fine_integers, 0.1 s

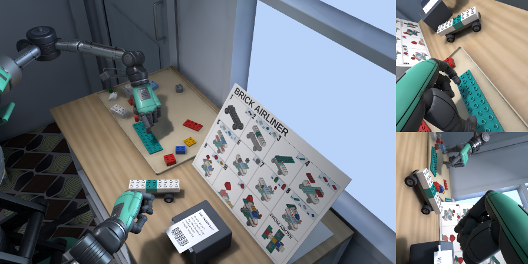R 534 -113 963, 61 35 -71, -14 93 34, 0, tips 21 44 80, 17 48 125, 6 44 75, -10 40 66, -22 39 60. L 497 278 890, -2 0 -100, -36 93 1, 41, tips 15 -7 120, 15 -82 117, 6 -44 75, -10 -41 66, -21 -39 60. Base. Camera 622 -628 1717, 4 72 -69, 100 -6 0
53446,-11321,96338,-203,24166,4844,0,2122,4409,8020,1715,4798,12458,606,4362,7466,-980,3997,6643,-2195,3859,5964,49742,27843,89031,5740,-30722,-98,4053,1534,-748,12029,1505,-8234,11664,619,-4366,7455,-1014,-4061,6572,-2130,-3856,5965,0,0,0

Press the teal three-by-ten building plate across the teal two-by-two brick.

53449,-11325,96332,-201,24167,4841,0,2101,4449,7983,1678,4770,12470,604,4361,7456,-978,3997,6634,-2193,3859,5956,49771,27807,89100,10671,-29361,-57,2867,1591,-1708,10640,1598,-7650,10748,618,-4366,7446,-1018,-4065,6566,-2131,-3879,5961,11,-16,-5
